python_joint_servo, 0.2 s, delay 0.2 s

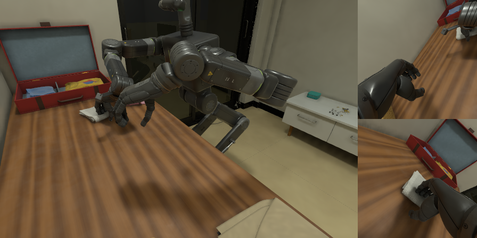R joints 103 -4 -106 80 71 -115 146, 512 -4 21, 7 -15 -99, 41 -90 17, 54, tips 15 13 125, 21 81 125, 4 81 125, -13 82 122, -27 84 109. L joints 87 84 -56 100 107 -64 -19, 503 396 192, 17 -11 -98, -81 55 -20, 34, tips 15 -22 124, 21 -71 126, 4 -71 125, -13 -72 122, -28 -74 109. Torso joints 172. Base. Camera 650 858 471, -46 -73 -51, -84 54 0
right.servo_j([1.803, -0.078, -1.842, 1.396, 1.242, -2.003, 2.553])
right.gripper.move(0.054)
right.move_thumb(0.015, 0.013, 0.125)
right.move_index(0.021, 0.081, 0.125)
right.move_middle(0.004, 0.081, 0.125)
right.move_ring(-0.013, 0.082, 0.122)
right.move_little(-0.027, 0.084, 0.109)
left.servo_j([1.514, 1.461, -0.985, 1.749, 1.867, -1.110, -0.329])
left.gripper.move(0.034)
left.move_thumb(0.015, -0.022, 0.124)
left.move_index(0.021, -0.071, 0.126)
left.move_middle(0.004, -0.071, 0.125)
left.move_ring(-0.013, -0.072, 0.122)
left.move_little(-0.028, -0.074, 0.109)
torso.move(0.172)
base.move(0.000, 0.000, 0.000)

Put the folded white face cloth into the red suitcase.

right.servo_j([1.802, -0.083, -1.855, 1.395, 1.234, -2.012, 2.556])
right.gripper.move(0.044)
right.move_thumb(0.015, 0.018, 0.125)
right.move_index(0.021, 0.076, 0.125)
right.move_middle(0.004, 0.076, 0.125)
right.move_ring(-0.013, 0.076, 0.122)
right.move_little(-0.027, 0.080, 0.109)
left.servo_j([1.514, 1.459, -0.985, 1.748, 1.866, -1.112, -0.329])
left.move_index(0.021, -0.072, 0.126)
left.move_middle(0.004, -0.071, 0.126)
left.move_ring(-0.012, -0.071, 0.122)
left.move_little(-0.027, -0.074, 0.109)
